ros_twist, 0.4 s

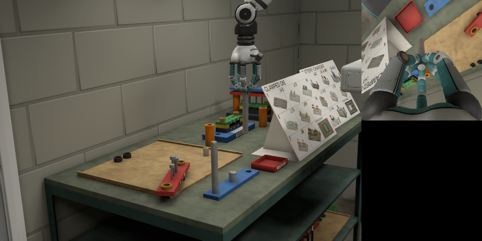R 492 197 272, 2 0 -100, 100 0 2, 14, tips 0 -13 146, 13 -4 146, 9 12 146, -9 13 146, -14 -5 146. Base. Camera -250 1588 544, 58 -78 -23, -81 -59 -4

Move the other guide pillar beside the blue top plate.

twist: {linear: {x: -0.115, y: 0.188, z: -0.026}, angular: {x: 0.00, y: 0.00, z: 0.00}}
gripper: {position: 0.000}
thumb: {thumb_x: 0.000, thumb_y: 0.000, thumb_z: 0.000}
index: {index_x: 0.000, index_y: 0.000, index_z: 0.000}
middle: {middle_x: 0.000, middle_y: 0.000, middle_z: 0.000}
ring: {ring_x: 0.000, ring_y: 0.000, ring_z: 0.000}
little: {little_x: 0.000, little_y: 0.000, little_z: 0.000}
cmd_vel: {linear: {x: 0.000, y: 0.000}, angular: {z: 0.000}}
